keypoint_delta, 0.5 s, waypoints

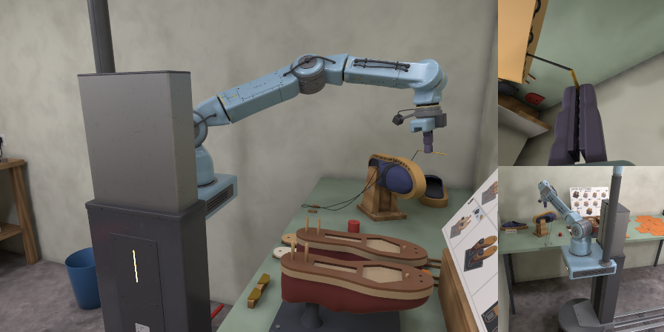R 503 188 925, 9 99 -9, 71 0 71, 2. Base. Camera 1222, -1 24 97, 100 2 0

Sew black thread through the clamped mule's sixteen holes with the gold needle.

R522496489478502530481501494 B500500500
